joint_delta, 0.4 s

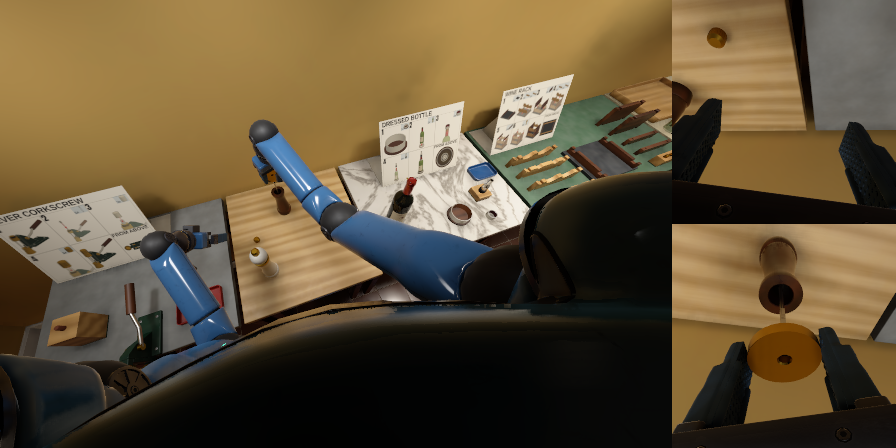R joints -26 45 61 0 -91 0, 671 67 261, 23 11 -97, -43 90 0, 55. L joints 23 3 108 18 -87 -35, 523 329 179, 48 -13 -87, 26 97 0, 94. Torso joints 830. Base. Camera 92 -17 897, 45 -12 -88, -26 -97 0

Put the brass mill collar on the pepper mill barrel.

R501513395500592499490 L500499502500500500500 B500500500
